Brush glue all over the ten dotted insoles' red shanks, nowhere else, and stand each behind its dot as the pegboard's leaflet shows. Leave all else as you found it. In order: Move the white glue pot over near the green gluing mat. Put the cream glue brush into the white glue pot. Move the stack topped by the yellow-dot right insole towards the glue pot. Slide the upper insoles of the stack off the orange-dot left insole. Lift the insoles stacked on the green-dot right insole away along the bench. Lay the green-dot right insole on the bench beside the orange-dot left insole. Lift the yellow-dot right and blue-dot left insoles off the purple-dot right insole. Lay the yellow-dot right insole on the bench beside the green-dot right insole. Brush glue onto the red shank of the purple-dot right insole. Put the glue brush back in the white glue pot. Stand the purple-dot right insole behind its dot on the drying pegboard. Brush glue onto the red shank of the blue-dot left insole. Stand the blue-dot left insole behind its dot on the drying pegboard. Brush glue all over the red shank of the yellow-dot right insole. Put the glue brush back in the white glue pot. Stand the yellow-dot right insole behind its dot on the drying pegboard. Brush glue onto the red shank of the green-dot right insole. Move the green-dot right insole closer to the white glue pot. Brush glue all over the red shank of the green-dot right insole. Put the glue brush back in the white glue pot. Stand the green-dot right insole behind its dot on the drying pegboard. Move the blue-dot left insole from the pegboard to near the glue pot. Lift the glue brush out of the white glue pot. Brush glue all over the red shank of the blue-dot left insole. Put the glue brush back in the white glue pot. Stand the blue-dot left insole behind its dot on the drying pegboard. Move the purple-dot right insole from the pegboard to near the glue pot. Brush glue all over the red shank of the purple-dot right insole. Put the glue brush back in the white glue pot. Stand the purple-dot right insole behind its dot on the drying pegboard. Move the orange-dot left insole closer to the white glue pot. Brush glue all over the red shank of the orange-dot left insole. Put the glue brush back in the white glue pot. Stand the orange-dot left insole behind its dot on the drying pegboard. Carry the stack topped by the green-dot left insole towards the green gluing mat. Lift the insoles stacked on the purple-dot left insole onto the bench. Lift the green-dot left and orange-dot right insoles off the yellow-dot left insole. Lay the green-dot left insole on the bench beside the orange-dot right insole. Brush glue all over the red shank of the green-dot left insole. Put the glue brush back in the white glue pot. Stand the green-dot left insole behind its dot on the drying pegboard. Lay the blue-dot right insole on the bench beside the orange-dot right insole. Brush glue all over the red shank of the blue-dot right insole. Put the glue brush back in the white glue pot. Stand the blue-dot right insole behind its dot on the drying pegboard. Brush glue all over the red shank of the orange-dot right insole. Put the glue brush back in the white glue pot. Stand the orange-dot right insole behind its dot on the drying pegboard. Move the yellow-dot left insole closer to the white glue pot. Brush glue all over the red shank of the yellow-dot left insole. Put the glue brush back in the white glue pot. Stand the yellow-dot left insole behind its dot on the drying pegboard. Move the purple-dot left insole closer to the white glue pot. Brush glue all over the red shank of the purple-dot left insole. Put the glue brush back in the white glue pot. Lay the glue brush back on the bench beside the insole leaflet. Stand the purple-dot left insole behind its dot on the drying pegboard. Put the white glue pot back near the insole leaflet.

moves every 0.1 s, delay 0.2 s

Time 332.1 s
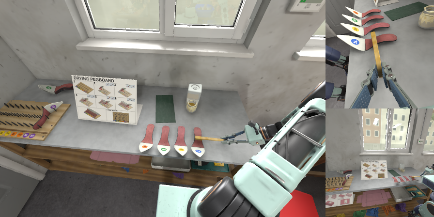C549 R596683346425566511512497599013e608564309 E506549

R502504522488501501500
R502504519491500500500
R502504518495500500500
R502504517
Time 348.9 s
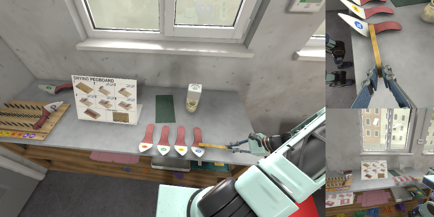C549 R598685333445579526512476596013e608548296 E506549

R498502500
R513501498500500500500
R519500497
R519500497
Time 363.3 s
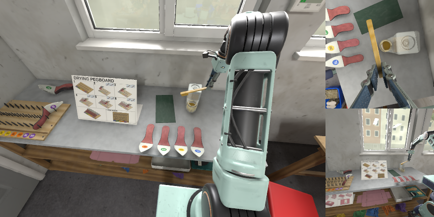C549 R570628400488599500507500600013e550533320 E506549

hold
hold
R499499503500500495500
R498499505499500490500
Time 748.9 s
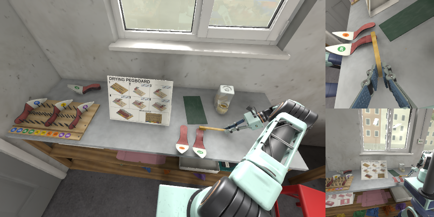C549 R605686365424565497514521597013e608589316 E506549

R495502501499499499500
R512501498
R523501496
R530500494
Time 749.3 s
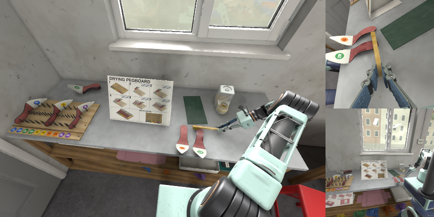C549 R596687366425566496514522597013e605583319 E506549

R529500494
R510499498500500499500
R484497503
R470497506
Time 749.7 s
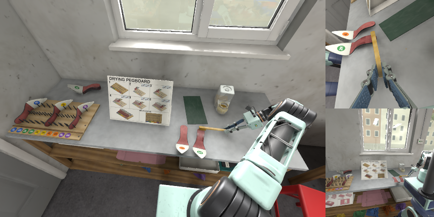C549 R608687364425566496514522597013e609591316 E506549

R469500506
R480502503
R495502501500500500500
R511501498
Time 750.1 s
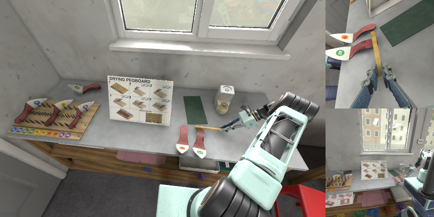C549 R598686366426567496514522597013e605583319 E506549

R523501496500500499500
R530500495
R530500495
R510499498
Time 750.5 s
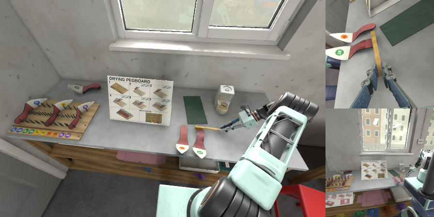C549 R601687365426567496514521597013e606585318 E506549

R484497502
R469497505
R468500506
R480502504
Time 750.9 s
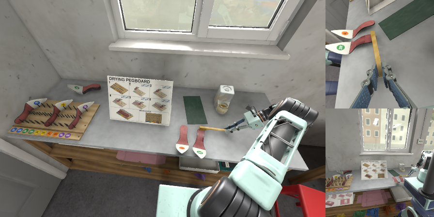C549 R605686365426567496514521597013e607587317 E506549

R495502501500500499500
R511501498
R524500496
R530500495
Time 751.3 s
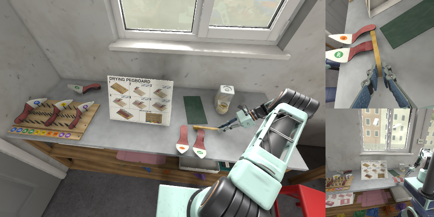C549 R597687366427568496514521597013e604581319 E506549

R530500494
R509499498500500499500
R485497503
R470497506
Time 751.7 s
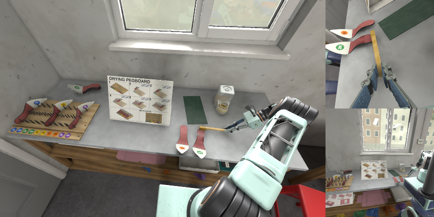C549 R608687364427568496514521597013e608589317 E506549

R468500506
R480502503
R495502501
R512501498500500500500
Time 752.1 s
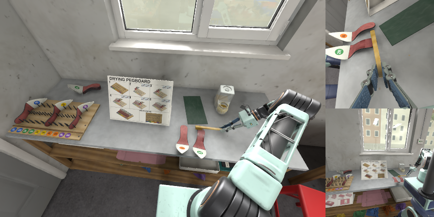C549 R599686366428569496514521597013e604580319 E506549

R523501496
R530501495500500499500
R530501496
R508496493
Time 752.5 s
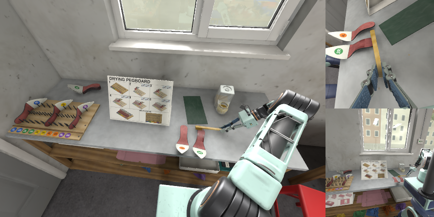C549 R602687365428569495514521597013e606583318 E506549

R480490486502500500500
R472489476509499498500
R479492466515499497500
R485495466516500498500
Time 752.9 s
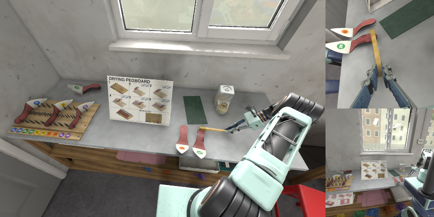C549 R605685362428570497515520597013e607580316 E506549

R491497480509500499500
hold
R500500500
R500500500500499500500
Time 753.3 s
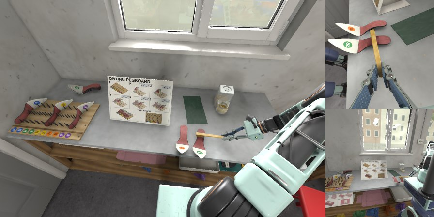C549 R598683350431572511515500599013e609561306 E506549

hold
R499501493503502499500
R496504471513507498500
R493506453520510496500
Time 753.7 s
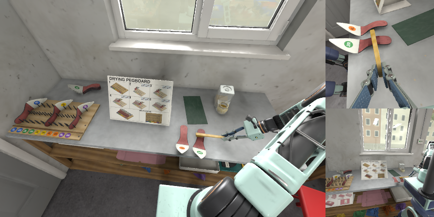C549 R598683349431572510514500599013e609561306 E506549

R491509453517507497500
R491511468509502498500
R495509487
R500505498500500499500
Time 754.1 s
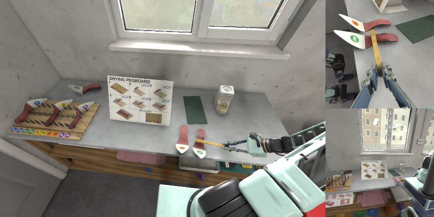C549 R595685334437570533524477594013e618555287 E506549

R504502500
R506500499
R506499498
R506500498
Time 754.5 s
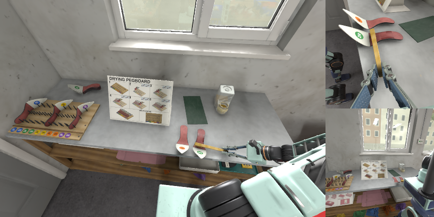C549 R595688330437570535524475594013e620556283 E506549

R507500498
R507500498
R506500498
R506500498
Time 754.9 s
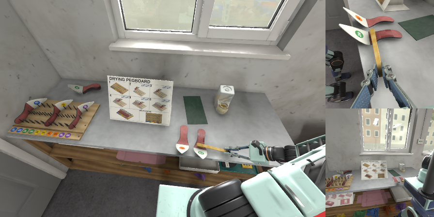C549 R598688329438570535524475594013e620556283 E506549

R506500498
R506500498
R506500498
R506500499
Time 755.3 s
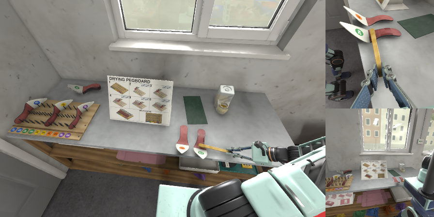C549 R601688328438570535524475594013e620557282 E506549

R506500499
R507500498500500499500
R507500498
R505500498
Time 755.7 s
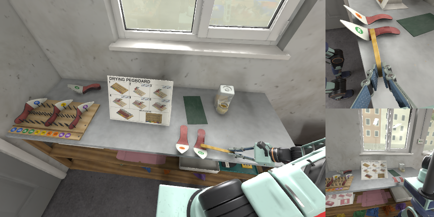C549 R603688328437570535524475594013e621557282 E506549

R500500500
R495500502
R493500502
R493500502
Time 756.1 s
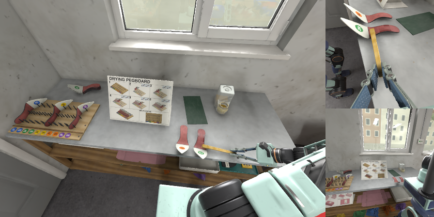C549 R605688327438570535524474594013e621557282 E506549

R494500502
R494500502
R494500502
R493499502
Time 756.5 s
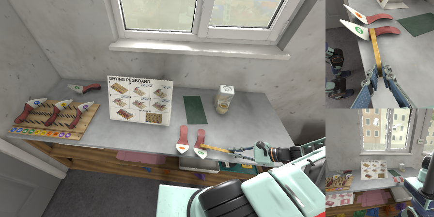C549 R602688328438570535524474594013e620556282 E506549

R493499502
R494500502
R494500501
R494500501
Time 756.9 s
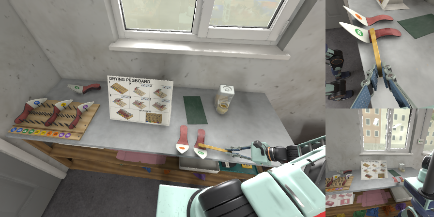C549 R599687329438570535524474594013e620556283 E506549

R494500502
R494500502
R493500502
R494500502
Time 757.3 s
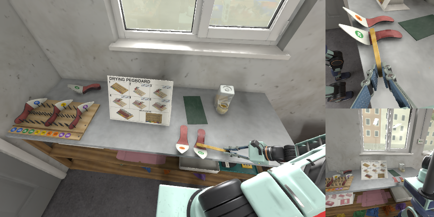C549 R597688330438570535524474594013e619555283 E506549

R500500500499500499500
R506500498
R508500498500500500500
R507500498
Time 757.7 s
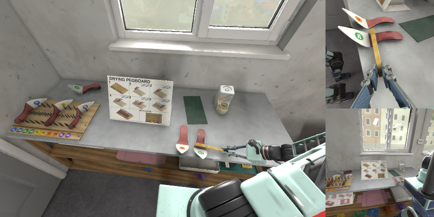C549 R595688330439571535524475594013e619555284 E506549

R506500498
R506500498
R506500498
R506500498
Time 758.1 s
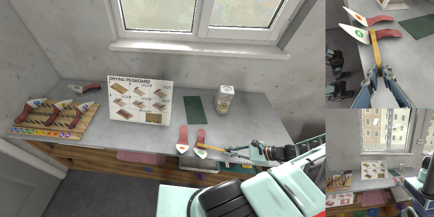C549 R598687329439571535524475594013e619555283 E506549

R506500498
R506500498
R506500499
R507500499500500499500
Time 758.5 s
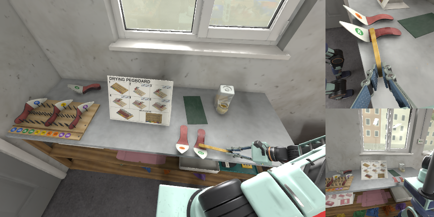C549 R601688328439571535524475594013e620556283 E506549

R507500498
R506500498
R507500498
R506500498
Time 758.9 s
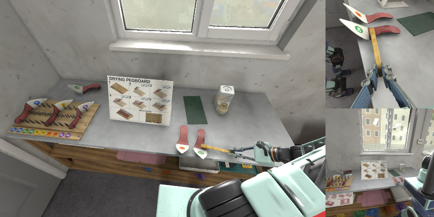C549 R603687328439571535524475594013e620556282 E506549

R500500500
R494500502
R492500502
R493500502
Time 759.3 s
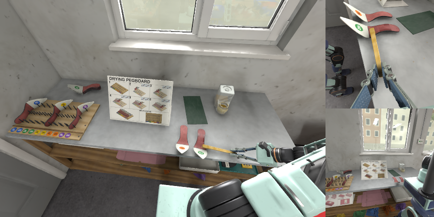C549 R605688327439571535524475594013e620556282 E506549

R494500502
R494499502
R494499502
R494500502
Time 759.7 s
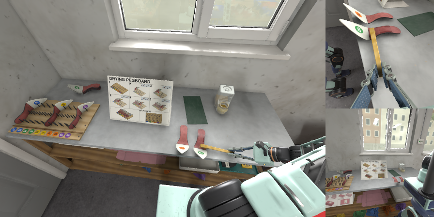C549 R602688328439572535524475594013e620556283 E506549

R494500502
R494500502
R493500501
R493500501
